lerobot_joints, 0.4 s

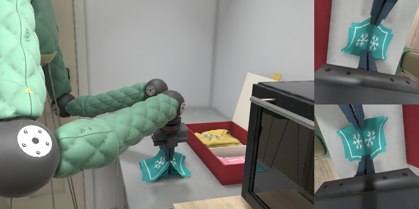R joints 2 49 -35 121 46 -75 -41, 511 -252 84, 10 26 -96, 99 -10 7, 2. L joints 8 4 -44 107 20 -94 -47, 521 -159 84, 4 -30 -95, -99 9 -7, 3. Torso joints 938. Base. Camera 199 -1071 506, 30 92 -26, 95 -31 1
{"right_j1.pos": 2.2, "right_j2.pos": 49.1, "right_j3.pos": -34.6, "right_j4.pos": 120.8, "right_j5.pos": 46.4, "right_j6.pos": -75.2, "right_j7.pos": -40.8, "right_grip.pos": 2, "left_j1.pos": 8.2, "left_j2.pos": 4.4, "left_j3.pos": -44.5, "left_j4.pos": 106.6, "left_j5.pos": 19.7, "left_j6.pos": -94.1, "left_j7.pos": -46.6, "left_grip.pos": 3, "t1.pos": 938.3, "forward.pos": 0.0, "left.pos": 0.0, "turn_left.pos": 0.0}

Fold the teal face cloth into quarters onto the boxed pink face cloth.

{"right_j1.pos": 2.5, "right_j2.pos": 48.9, "right_j3.pos": -35.1, "right_j4.pos": 120.0, "right_j5.pos": 46.5, "right_j6.pos": -75.4, "right_j7.pos": -41.5, "right_grip.pos": 3, "left_j1.pos": 8.5, "left_j2.pos": 4.4, "left_j3.pos": -44.7, "left_j4.pos": 105.7, "left_j5.pos": 19.7, "left_j6.pos": -94.1, "left_j7.pos": -46.8, "left_grip.pos": 4, "t1.pos": 938.3, "forward.pos": 0.0, "left.pos": 0.0, "turn_left.pos": 0.0}
